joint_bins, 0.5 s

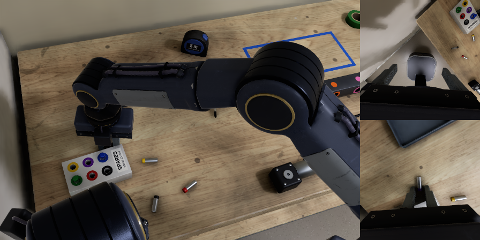R joints -8 62 -16 58 -7 61 67, 632 -198 864, 1 0 -100, -90 -44 0, 22. L joints -33 27 -5 88 -16 76 34, 442 58 1081, 0 0 -100, 0 -100 0, 110. Torso joints 520. Camera 373 96 1579, 18 -51 -84, -89 -45 9

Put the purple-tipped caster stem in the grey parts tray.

128 129 128 128 128 128 128 0 128 128 128 128 128 128 128 255 128
